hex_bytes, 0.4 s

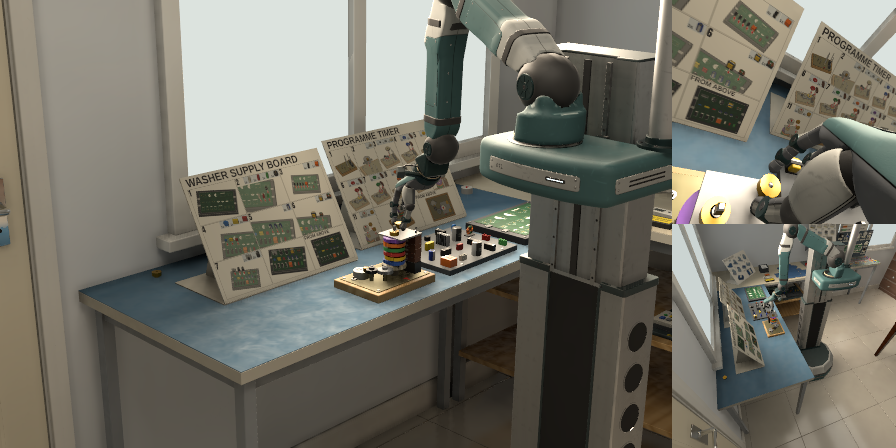R 154 710 2231, -13 99 -4, -30 0 95, 17, tips 23 24 124, 27 69 126, 7 43 74. Base. Camera 1625, 0 31 95, 100 1 0

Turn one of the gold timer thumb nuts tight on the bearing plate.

8258187ED7D149C2E9CE87DC81880279D7E97F5800800800800800800
